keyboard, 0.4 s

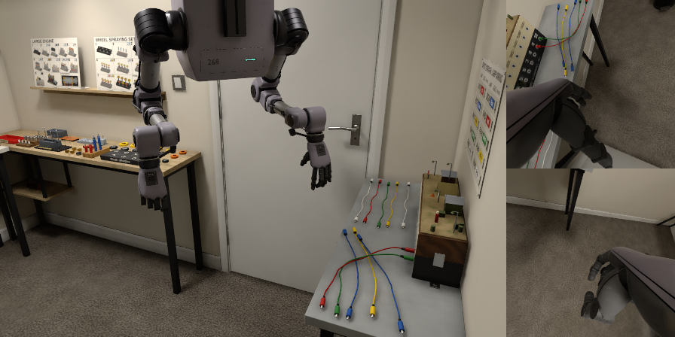R -319 510 1042, -23 87 43, 35 49 -80, 10, tips 15 29 108, 22 64 109, 5 44 74, -11 40 66, -27 38 60. L 198 510 1263, -16 87 46, -33 -49 81, 96, tips 15 12 123, 26 -105 124, 5 -99 125, -16 -103 122, -40 -102 103. Base. Camera 646, -1 35 94, 100 3 0

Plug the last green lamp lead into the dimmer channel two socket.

L> x25 index 0 1 0 middle 0 41 -44 ring 4 53 -52 little 11 59 -43
